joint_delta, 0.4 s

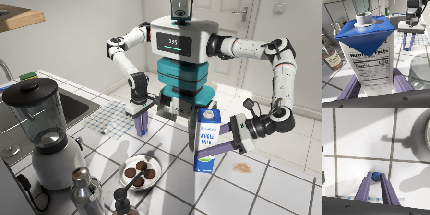R joints 92 -5 -98 58 -84 84 -22, 512 64 13, 1 0 -100, 100 -8 1, 26. L joints -58 124 26 59 10 69 -102, 587 377 151, 39 -77 -50, -90 -44 0, 66. Torso joints 377. Camera 1109 589 693, -67 -47 -57, -56 83 -2

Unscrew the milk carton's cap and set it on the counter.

R500502500503500499502519 L675401432680398314476494
